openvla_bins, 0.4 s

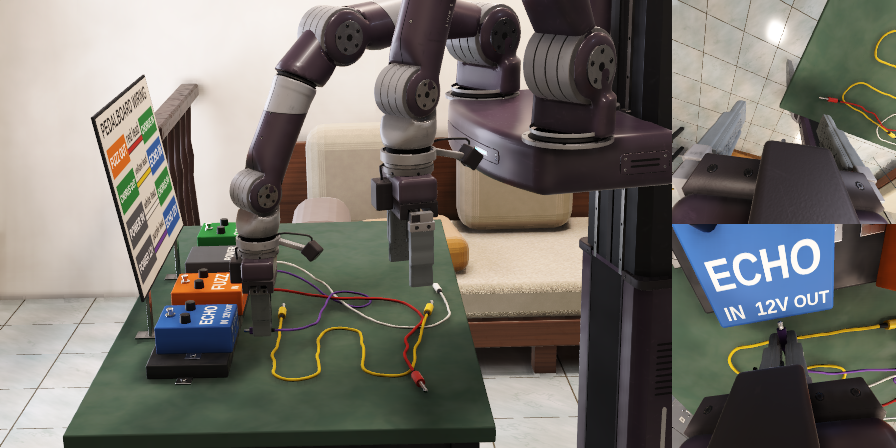R -118 164 1771, 3 96 29, 1 -29 96, 9. L 95 51 1422, 3 96 28, -20 -27 94, 94. Base. Camera 703, -3 -96 -28

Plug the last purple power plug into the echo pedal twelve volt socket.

112 129 128 128 128 128 0 128 128 128 128 128 128 255 128 128 128
